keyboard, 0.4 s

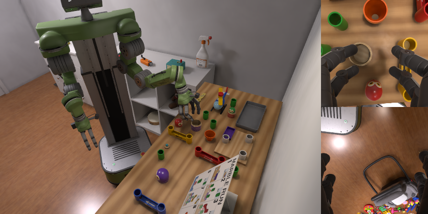R -458 795 722, 1 100 0, 47 -1 -88, 126, tips 18 -74 147, 18 74 147, -18 74 147, -18 -74 147. L 117 732 789, 31 92 -25, -62 0 -78, 49, tips 19 32 147, 18 -33 147, -18 -33 147, -18 32 147. Base. Camera 858, -5 64 77, 100 8 0

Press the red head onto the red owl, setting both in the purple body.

R> a5 r1 w4 L> a6 r5 w4 B -67 -46 0.3
